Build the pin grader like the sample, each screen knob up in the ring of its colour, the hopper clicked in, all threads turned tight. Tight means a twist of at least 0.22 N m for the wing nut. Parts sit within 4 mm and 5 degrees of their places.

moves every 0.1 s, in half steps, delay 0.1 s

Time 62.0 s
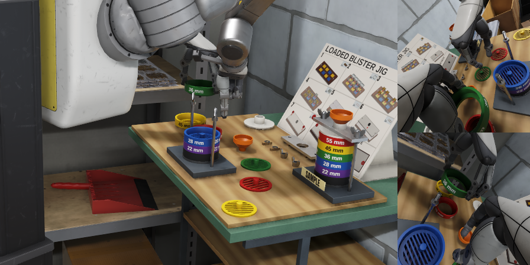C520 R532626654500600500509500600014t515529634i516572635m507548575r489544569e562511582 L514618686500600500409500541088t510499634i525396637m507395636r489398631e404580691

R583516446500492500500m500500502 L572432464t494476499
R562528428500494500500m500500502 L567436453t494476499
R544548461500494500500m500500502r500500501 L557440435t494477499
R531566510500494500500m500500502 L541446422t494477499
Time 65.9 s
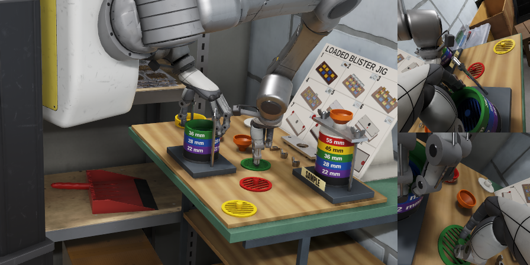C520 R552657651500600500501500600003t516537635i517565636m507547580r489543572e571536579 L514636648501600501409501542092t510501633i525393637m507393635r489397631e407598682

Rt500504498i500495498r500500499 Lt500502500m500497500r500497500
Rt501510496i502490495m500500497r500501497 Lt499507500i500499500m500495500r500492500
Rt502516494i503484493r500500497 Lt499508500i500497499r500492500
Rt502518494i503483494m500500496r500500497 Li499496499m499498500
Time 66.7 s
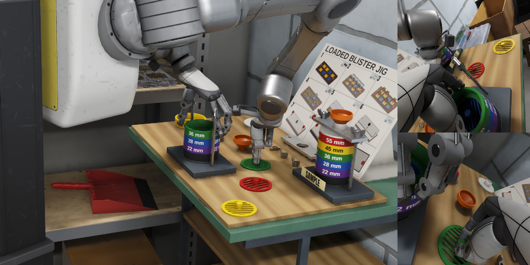C520 R552657651500600500501500600000t517538634i517562636m507547575r489544566e571536579 L514636648501600501409500542104t509510633i524390636m506388635r489388631e407598682

Rt502517494m500500497r500501497 L501494496
Rt502517494m500500497r500501497 L501480496
R499494496t502517494m500500497r500501497 L500462500500498500500
R499480496t502517494m500500497 L499444508500492500500
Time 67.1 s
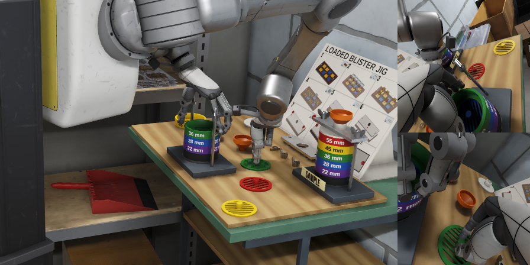C520 R552657651500600500501500600000t517538634i517562636m507548571r489545562e572536579 L514633648501600501409500541104t509509633i524390636m506388635r489388631e408596683

R498460498t502517494m500500497r500501498 L496438520500484500500
R498438498t502517494m500501498r500501499 L493462552500476500500
R494420497t502517494 L491494584500470502500
R486406497t502516494m500501499 L491516596500466502500
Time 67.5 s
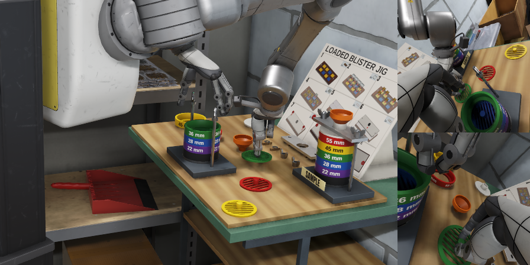C520 R552647651500600500501500600001t517538634i517562636m507548568r489546560e570524578 L513624657501600501404500528104t509509633i524390636m506388635r489388631e405591686

R478398498t502516494 L491522594500464500500
R460402495t502516494 L490524590500464498500
R440412493t502516494 L491524586502464498500
R418434491t502516495e457442513 L493524586502464500500
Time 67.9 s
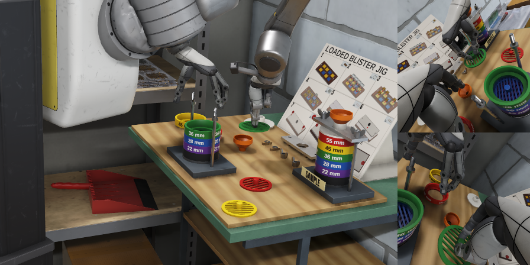C520 R545626651500600501501499600001t517538634i517562636m507549568r489546560e563504578 L511629678500600500400500502104t509509633i524390636m506388635r489388631e399593684

R402460492t502516495e466472520 L494526588502464500500
R397488494t502516495e477504528 L493528592502464500500
R401508494t502517494e484526534 L491530594502466500500
R424530492t502517494 L491532594502470500500
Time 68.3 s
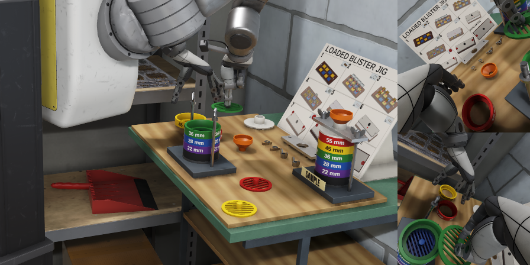C520 R527619650500600500501500600001t517538634i517562636m507549568r489546560e559501580 L510634695500600500402500478104t509509633i524390636m506388635r489388631e398594683

R452544493t502517494 L494532590502474500500
R476544496t502517494 L497532575502482498500
R492534497t502517494 L496534556502492498500
R499516496t502517494 L496532532
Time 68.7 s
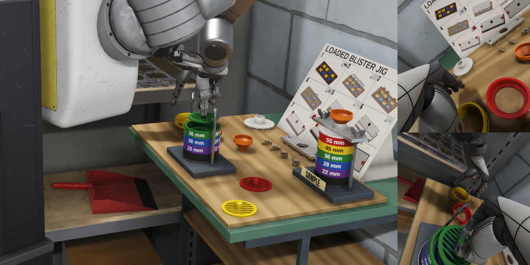C520 R515628650500600500501500600001t517538634i517562636m507549568r489546560e559513587 L508642716500600499408500460104t509509633i524390636m506388635r489388631e400596683

Rt502517494 L498524512
Rt502517494 L498514502
hold
hold
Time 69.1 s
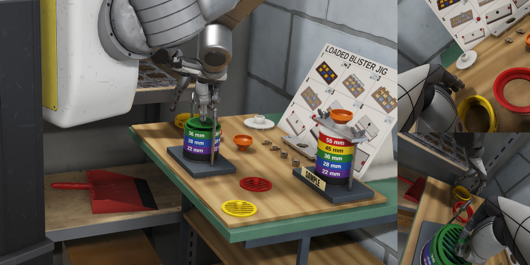C520 R515630650500600500501500600001t517538634i517562636m507549568r489546560e559514587 L508647720500600500409500460104t509509633i524390636m506388635r489388631e401598682

hold
R502502500 L501510494
R504504501 L501520494
R502510500 L501528496
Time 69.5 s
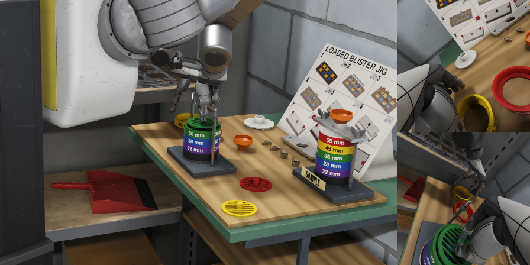C520 R516630650500600500501500600001t517538634i517562636m507549568r489546560e559515587 L508650719500600500408500460104t509509633i524390636m506388635r489388631e401599681

R500516498 L501530496
R499520496 L499526496
R499520496 L498518498
R499516496502502500500 L500508498
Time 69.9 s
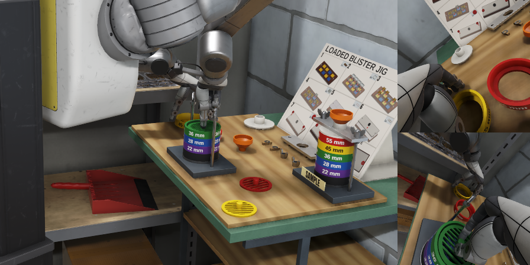C520 R516634650500600500501500600001t517538634i517562636m507549568r489546560e560519588 L508656719500600500408500460104t509509633i524390636m506388635r489388631e402601680

R499514496
R501508496500500500500 L501498496
hold
hold
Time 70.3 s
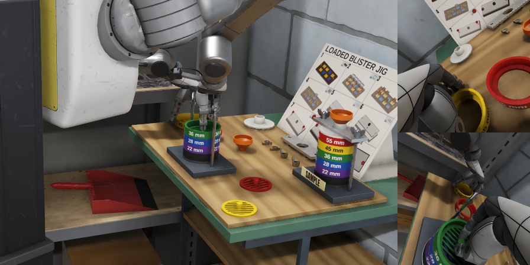C520 R516636650500600500502500600001t517538634i517562636m507549568r489546560e561521588 L508656719500600500408500460104t509509633i524390636m506388635r489388631e402602679

hold
Rt501509497i501492497 Lt501495501i500501500m500503500r500504500
Rt500501500i500501500 Lt501493501i500503500m500505500r500505500
Rt500499500 Li501502500r500505500
Ri500501500 Lt501496500i501498499m500505500r499505500
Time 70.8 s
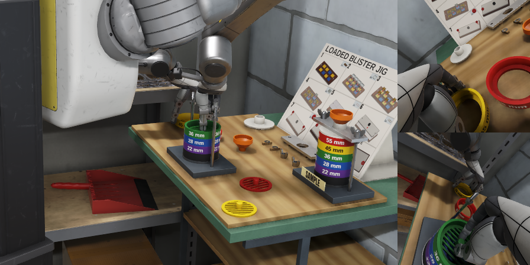C520 R516636650500600500502500600003t516537634i517563636m507549568r489546560e561521588 L508656719500600500408500460094t510504634i524396637m506392635r489392631e402602679

Rt500499500i500501500 Lt500501500i501492498m500505500r499505500
Li500492498m500505500r500505500
Rt499495500i499506500m500500501 Lm501500500r500506500
Rt499491500i499510500m500501504r500498505 Lt501488501i500502500m500501500r500499500
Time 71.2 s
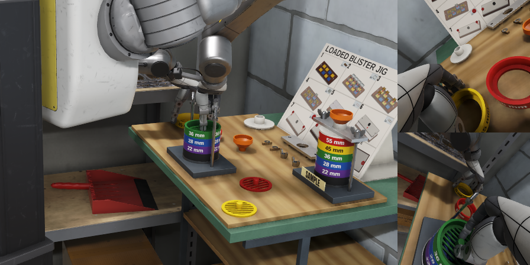C520 R516636650500600500502500600005t516536634i517564635m507549568r489546560e561521588 L508656719500600500408500460097t509505634i525388635m506396635r489399631e402602679

Rt498490500i498511500m500499505r500499506 Lt501479501i499510502m500504500r500498500
Rt499491500i499510500m500498508r500499506 Lt501472501i499514503m500508500
Rt499494500m500499505r500499506 Lt500478500m500512500r500504501
Ri499504500r500499505 Lt500478500i500510502m500515500r500508501
